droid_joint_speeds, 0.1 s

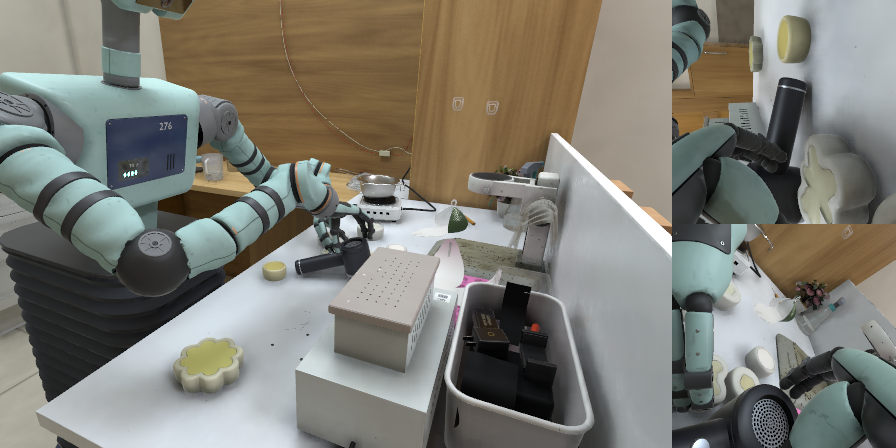R joints 71 13 -57 92 52 -69 41, 497 173 82, 21 15 -97, 46 85 24, 68, tips 13 -1 104, 18 79 105, 3 81 105. L joints 4 48 -2 131 82 -62 -53, 439 230 47, 65 -2 -76, -5 100 -7, 77, tips 13 6 104, 18 -84 105, 4 -84 105. Torso joints 166. Camera 764 -540 395, -37 86 -34, 92 40 1

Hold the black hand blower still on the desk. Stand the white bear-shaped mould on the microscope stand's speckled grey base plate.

[-0.04, -0.04, -0.04, -0.10, -0.08, 0.11, -0.06, 0.26, 0.001, 0.030, 0.000, 0.000, -0.021, -0.001, 0.000, -0.017, 0.000, -0.07, -0.11, -0.10, -0.12, -0.10, 0.13, -0.23, 0.18, 0.000, 0.000, 0.000, 0.000, 0.000, 0.000, 0.000, 0.000, 0.000, 0.000]
